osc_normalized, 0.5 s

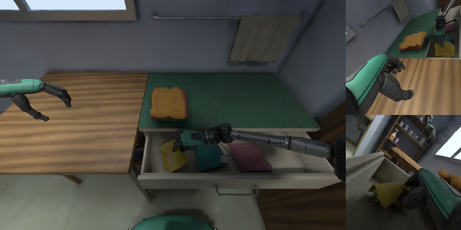R 426 -17 720, -2 54 -84, -2 84 54, 0, tips 13 36 123, 17 56 124, 7 44 63, -10 43 56, -22 42 51. L 445 376 962, 0 -26 -97, -65 74 -20, 60, tips 15 -9 125, 21 -84 125, 4 -84 125, -13 -84 121, -28 -87 109. Base. Head 0 41. Camera 141 0 1286, 66 0 -75, 0 -100 0

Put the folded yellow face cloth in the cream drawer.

[0.003, -0.063, -0.047, -0.038, 0.001, -0.002, 1.00, 0.000, 0.000, 0.000, 0.000, 0.000, 0.000, 0.000, 0.000, 0.000, 0.000, 0.000, 0.000, 0.000, 0.000, 0.000, 0.000, 0.000, 0.000, 0.000, 0.000, 0.000, -0.25, 0.000, 0.000, 0.000, 0.000, 0.000, 0.000, 0.000, 0.000, 0.000, 0.000, 0.000, 0.000, 0.000, 0.000, 0.000, 0.000, 0.000, 0.000, 0.000, 0.000]
